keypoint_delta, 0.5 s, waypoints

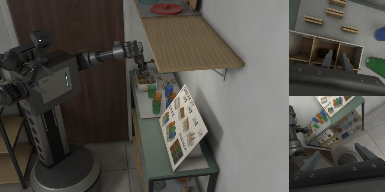R -499 761 1213, 65 73 22, -6 34 -94, 110. L 40 1089 1766, 38 93 4, 13 0 -99, 27. Base. Camera 1964, 0 57 82, 100 0 0

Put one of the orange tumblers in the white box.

R500500500 L493484498501499496500499505 B500500500
